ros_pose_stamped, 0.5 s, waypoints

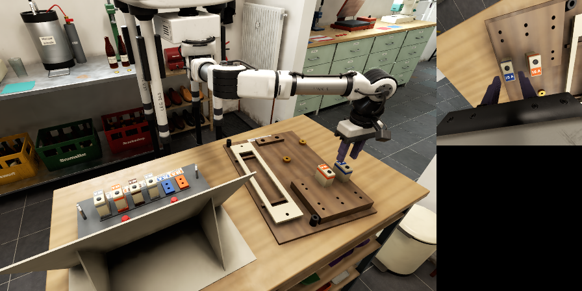R 824 190 128, -1 0 -100, -23 -97 0, 38. Base. Camera 1094 -418 579, -69 41 -60, 51 86 -1
pose: {position: {x: 0.8240, y: 0.1904, z: 0.1283}, orientation: {x: -0.993, y: 0.117, z: 0.004, w: 0.001}}
gripper: {position: 0.0380}
base: {forward: 0.0000, left: 0.0000, turn_left: 0.000}

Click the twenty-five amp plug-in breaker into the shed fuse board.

pose: {position: {x: 0.8259, y: 0.1922, z: 0.0801}, orientation: {x: -0.994, y: 0.112, z: 0.001, w: 0.003}}
base: {forward: -0.0001, left: -0.0001, turn_left: 0.000}
